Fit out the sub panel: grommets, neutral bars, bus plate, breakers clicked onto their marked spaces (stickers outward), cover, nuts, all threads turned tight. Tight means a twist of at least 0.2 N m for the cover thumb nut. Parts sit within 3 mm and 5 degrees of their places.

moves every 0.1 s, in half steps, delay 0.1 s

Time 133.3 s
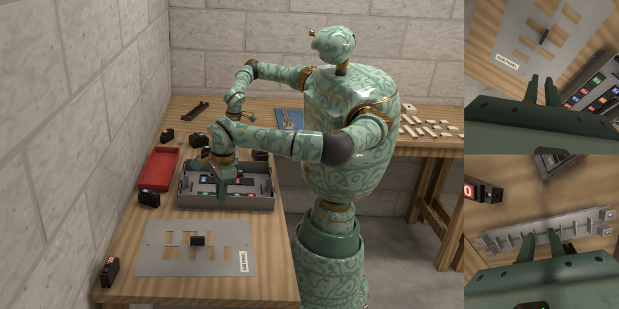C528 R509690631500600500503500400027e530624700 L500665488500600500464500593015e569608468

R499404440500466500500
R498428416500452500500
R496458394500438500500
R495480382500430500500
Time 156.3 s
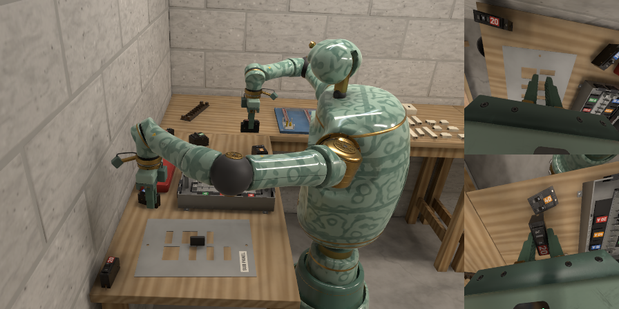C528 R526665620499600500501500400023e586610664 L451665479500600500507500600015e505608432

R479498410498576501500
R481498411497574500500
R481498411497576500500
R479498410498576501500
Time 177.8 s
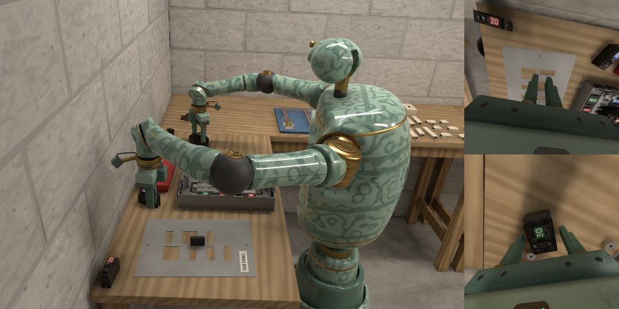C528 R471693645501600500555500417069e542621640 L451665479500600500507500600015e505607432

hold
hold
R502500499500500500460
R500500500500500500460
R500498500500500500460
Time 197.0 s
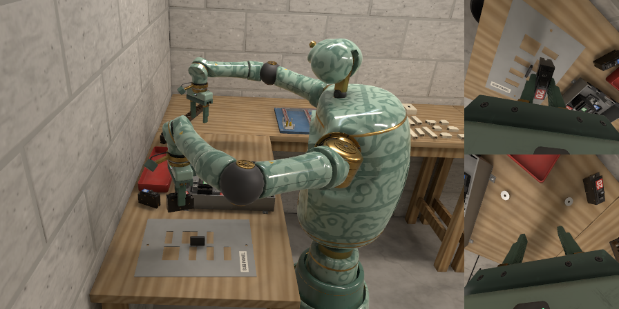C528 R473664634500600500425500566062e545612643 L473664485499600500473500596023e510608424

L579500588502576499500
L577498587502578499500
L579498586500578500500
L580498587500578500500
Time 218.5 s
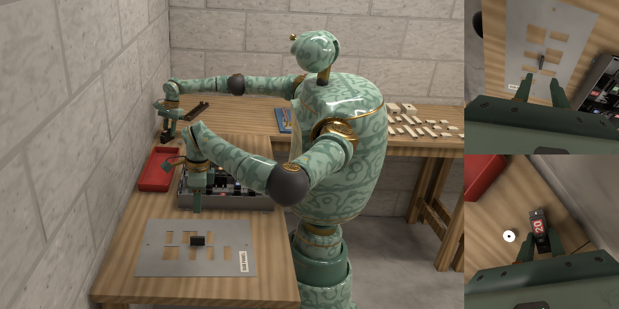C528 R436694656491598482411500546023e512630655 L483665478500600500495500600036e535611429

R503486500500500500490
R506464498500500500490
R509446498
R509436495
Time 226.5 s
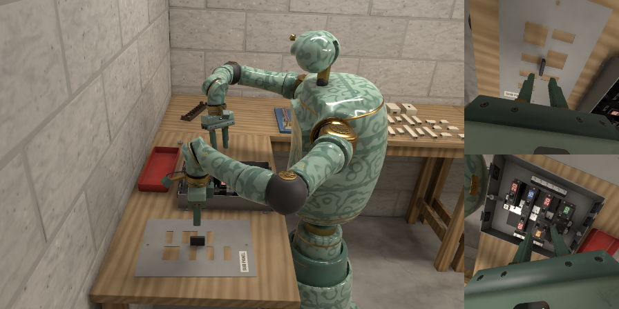C528 R497660563513598486424501435036e504613640 L483676478500600500495500600029e535616428

R482500552502424506500
R482500552502424506500
R479500552502424506500
R479500552501424504500
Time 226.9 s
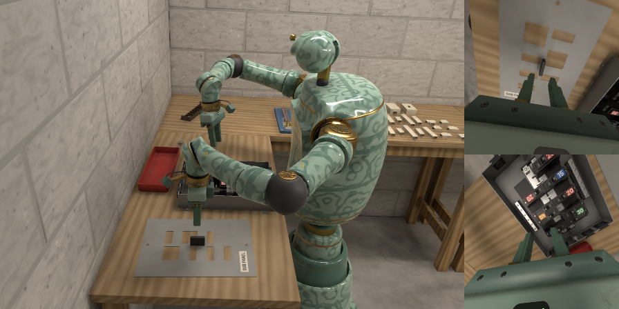C528 R493661574515599496472500404036e507607645 L483676478500600500495500600029e535616428

R479498552501422504500
R479498552501422504500
R479500552499424506500
R478500550499424506500
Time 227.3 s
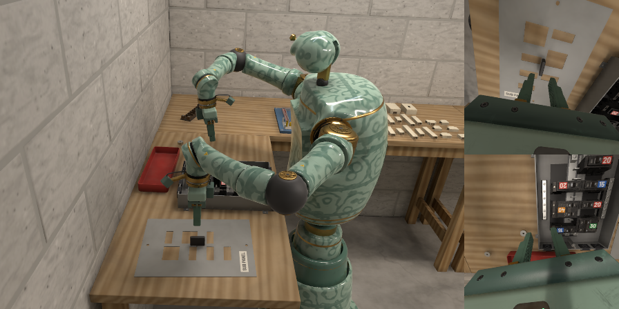C528 R488661585512599504529500404036e510602649 L483676478500600500495500600029e535616428

R478498550499424506500 L501500502
R478498550498424504500
R480500549498424504500
R480500549498424504500
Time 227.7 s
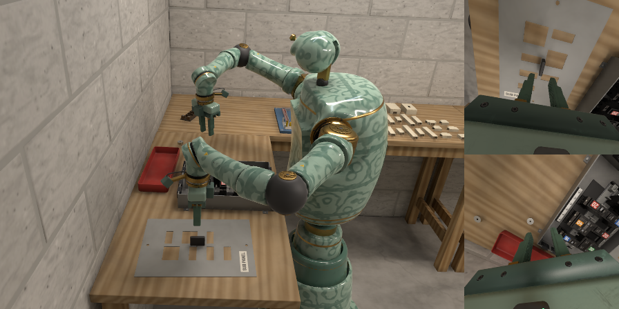C528 R483661596506600507576500435036e514598655 L483676478500600500495500600029e535616428

R478498547497424502500
R478500547498424501500
R478500547498424501500
R480498549497424500500
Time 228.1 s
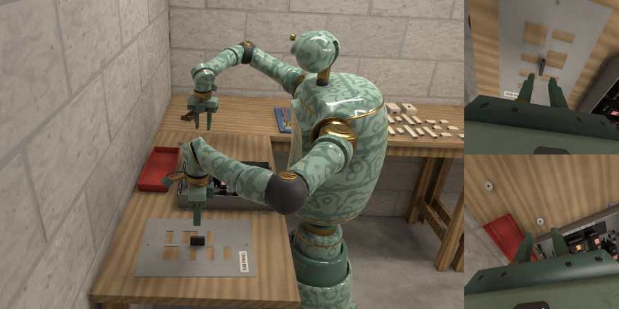C528 R479661607501600507599500488036e519597661 L483676478500600500495500600029e535616428

R480498549497424500500
R481498547497424500500
R481500547497424500500
R480500549497424500500
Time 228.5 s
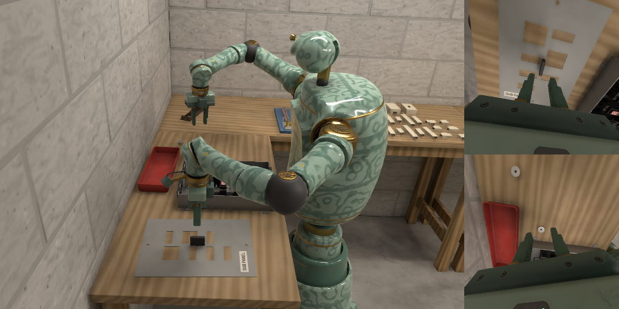C528 R474661617499600503590500544036e524597667 L483676478500600500495500600029e535616428

R481500547499426498500
R483498541499432498500
R485502537499442498500
R490514526499458498500
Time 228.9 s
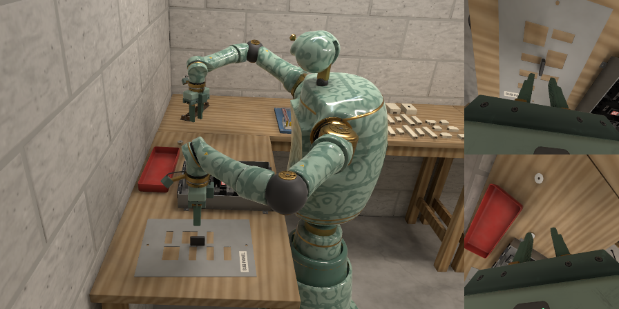C528 R470661627499600500556500583036e527597670 L483676478500600500495500600029e535616428

R495524514502476499500
R499518506502490499500
hold
hold
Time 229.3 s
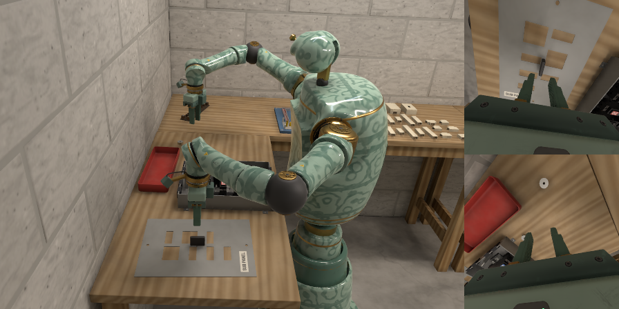C528 R469665630501600500541500591036e527599671 L483676478500600500495500600029e535616428

hold
L501516502
L501538502
L501552502
L503560500
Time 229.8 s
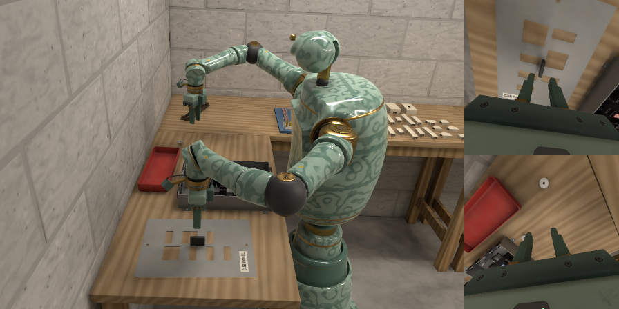C528 R469665630501600500542500591036e527599671 L483680478500600500495500600029e535618428

L503560500
L500554500
L500542500
L500530500
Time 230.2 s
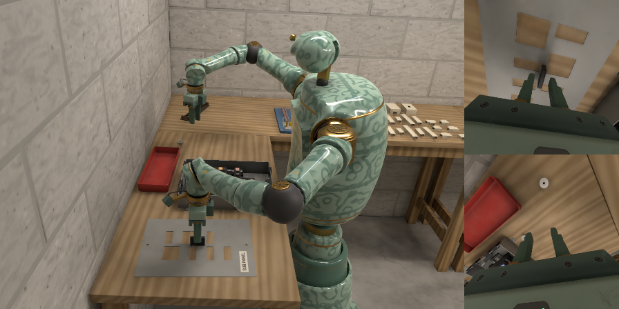C528 R469665630501600500542500591036e527599671 L484693478500600500495500600029e534623429

L500516500
hold
hold
R501500502
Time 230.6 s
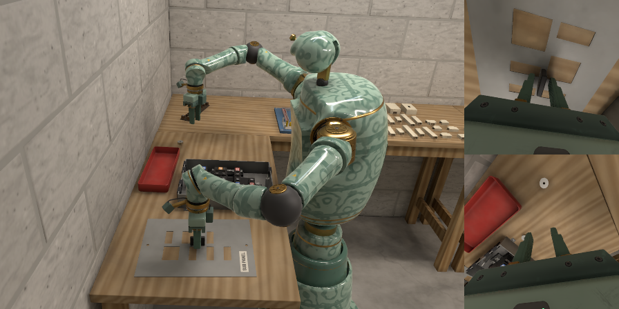C528 R469665630501600500542500591036e527599671 L483697478500600500495500600029e534625430

L503498500500500500471
hold
hold
hold
L500494500
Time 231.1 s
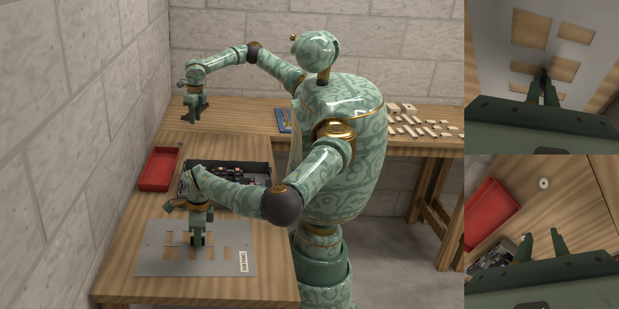C528 R469665630501600500542500591036e527599671 L484697478500600500495500600010e534625430

L500476500
L501448502
L504416512
L508394527
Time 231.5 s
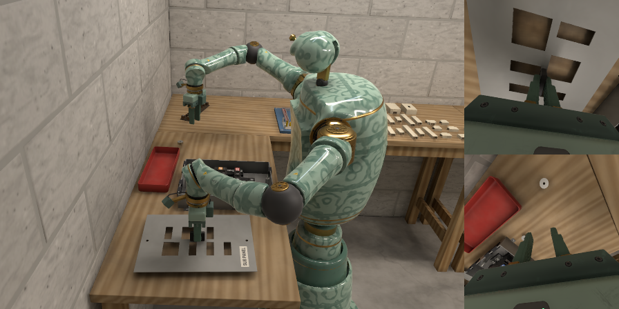C528 R469665630501600500542500591036e527599671 L484691478500600500495500600010e534623429

L512394551
L518408575500502500500
L523432596500504500500
L527456610
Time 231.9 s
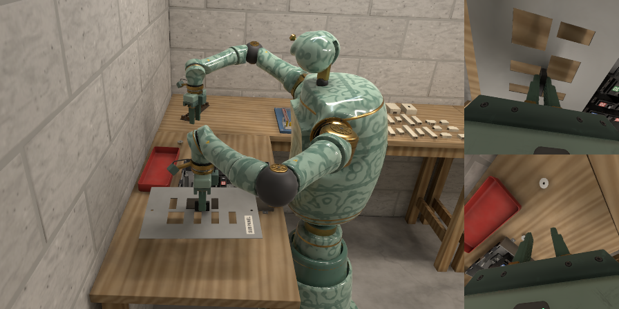C528 R469665630501600500542500591036e527599671 L487670491500600500495501600010e530614432

L531476615503504500500
L532488620
L532492620500504500500
L533492621500504500500
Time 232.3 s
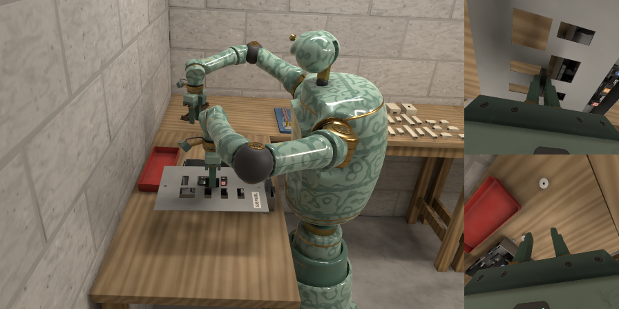C528 R469665630501600500542500591036e527599671 L493667516500600500497500600010e518608445

L533492621
L532494620502504499500
L530494611
L526494599501504502500
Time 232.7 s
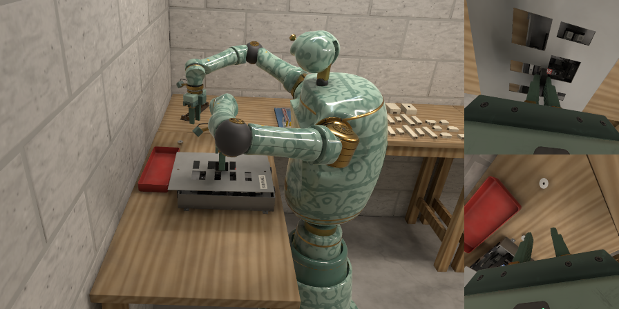C528 R469665630501600500542500591036e527599671 L500666541501600500499500600010e506603467

L519506574
R502498499 L514520547
L508532524
L503538508
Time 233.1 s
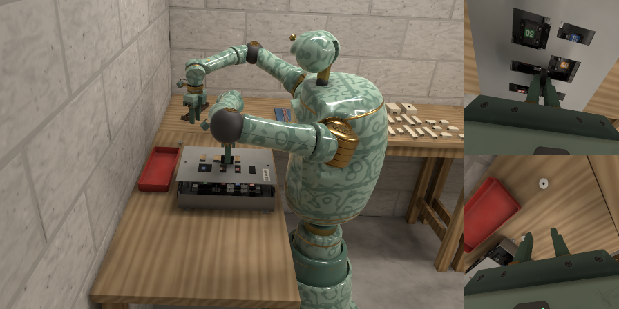C528 R469665630501600500542500591036e527599671 L504670555500600500500500600010e502602484

L502528499
L502512499
hold
hold
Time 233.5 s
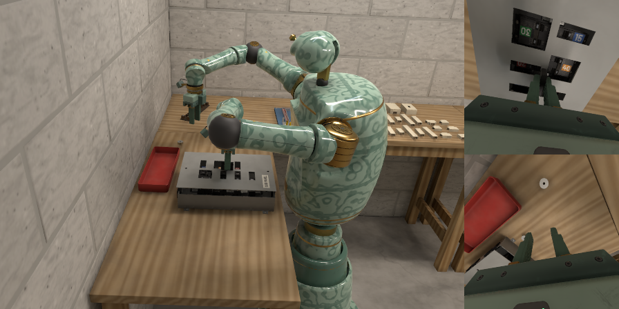C528 R469665630501600500542500591036e527599671 L504676555500600500500500600010e501607485

L500496500
hold
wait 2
L503496500
L504500502e498512501
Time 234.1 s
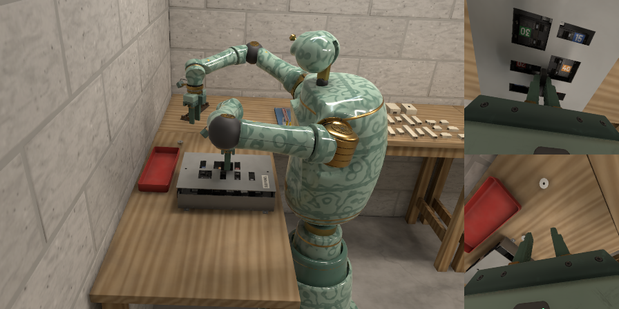C528 R469665630501600500542500591036e527599671 L503676556500600500500500600010e501607485

L504504505e497518500
L502506503e498510501
L503506500e500504500
L502506499e500504500
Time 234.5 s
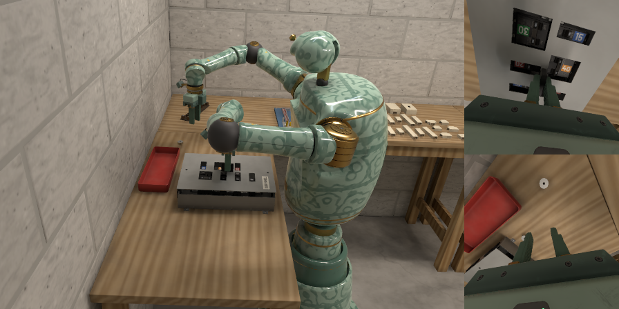C528 R469665630501600500542500591036e527599671 L504678556500600500500500600010e501610485

L502506499e500504503
L503508500e499506498
L501506502e499508498
L502506499e500504500
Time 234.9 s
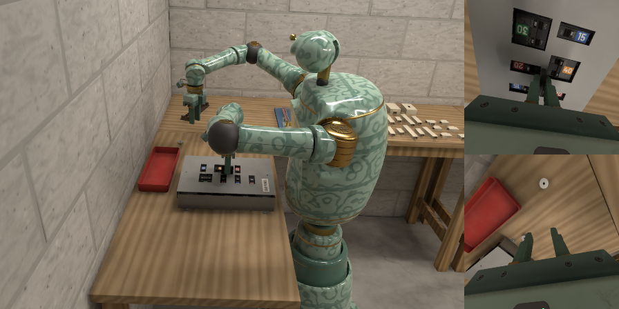C528 R469665630501600500542500591036e527599671 L504680556500600500500500600010e500612486

L502504499e500502500
L503506500e500504503
L501506502e500506503
L500504500e500504500
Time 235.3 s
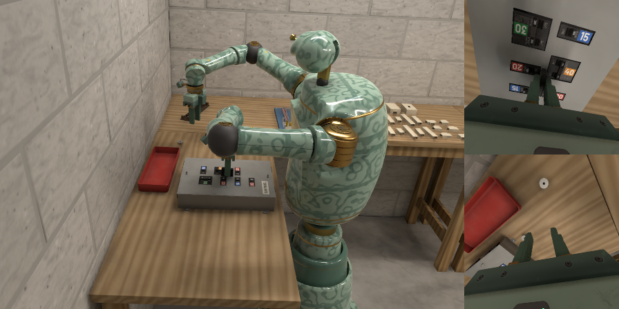C528 R469665630501600500542500591036e527599671 L504683556500600500500500600010e500613486

Le500504500
hold
hold
L500496500
hold
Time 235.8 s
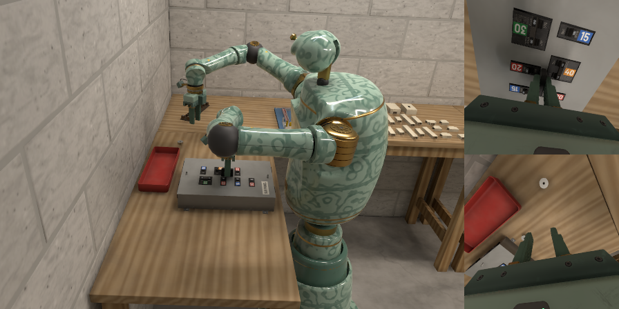C528 R469665630500600500542500591036e527599671 L504683556500600500500500600010e500614486

hold
hold
hold
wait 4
R502498499500500500509 L502500499500500500512
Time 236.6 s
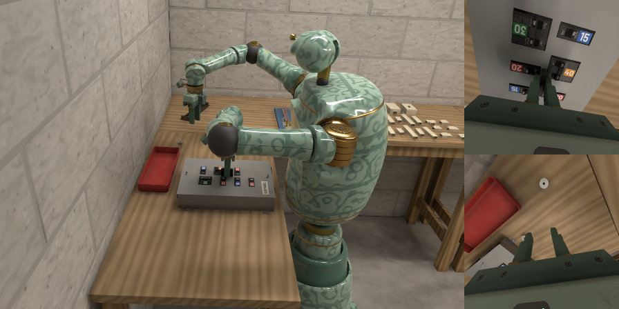C528 R469665630501600500542500591036e527599671 L504683556500600500500500600010e500614486

L503504500
L503506500
L502504499
L502500499
